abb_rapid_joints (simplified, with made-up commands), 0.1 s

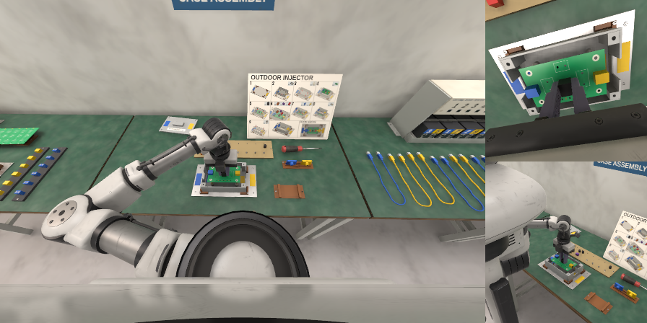R joints -80 81 92 134 -82 -95 -52, 579 75 73, 0 0 -100, -2 -100 0, 19. Torso joints 649. Base. Head 0 55. Camera 242 0 630, 57 0 -82, 0 -100 0
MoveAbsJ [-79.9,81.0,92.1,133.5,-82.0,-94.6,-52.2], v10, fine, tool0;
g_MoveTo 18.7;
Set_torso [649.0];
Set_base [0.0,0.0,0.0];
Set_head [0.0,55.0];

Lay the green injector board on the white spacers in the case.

MoveAbsJ [-80.3,79.8,94.3,133.4,-79.5,-93.6,-51.9], v100, fine, tool0;
g_MoveTo 8.9;
Set_base [0.0,-0.1,0.0];
Set_head [0.0,54.9];
